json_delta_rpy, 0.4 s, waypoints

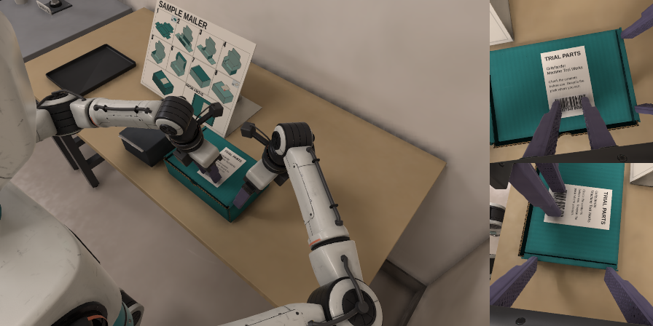R 516 -130 84, 5 33 -94, 99 -14 0, 112. L 489 -10 87, 25 -4 -97, -15 -99 0, 34. Base. Camera 105 -379 790, 51 35 -78, 56 -83 0

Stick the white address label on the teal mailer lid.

{"right": {"position": {"x": 0.5, "y": -1.8, "z": -13.2}, "rotation": {"roll": -1.4, "pitch": -0.1, "yaw": -0.7}}, "left": {"position": {"x": -11.4, "y": 1.9, "z": -2.0}, "rotation": {"roll": 0.1, "pitch": 0.1, "yaw": 0.0}}}
